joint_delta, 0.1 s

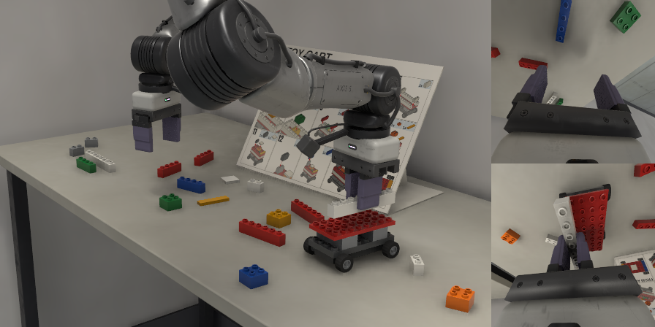R joints 25 22 -72 92 31 -80 18, 347 -69 110, 0 0 -100, -73 68 0, 15. L joints -10 47 -99 116 -17 -71 -96, -83 198 105, 0 0 -100, -31 -95 0, 80. Torso joints 588. Base. Camera 404 -1137 488, -21 93 -29, 97 22 0

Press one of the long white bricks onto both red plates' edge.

R496482498469488518504485 L471523453452422543485500 B500500500
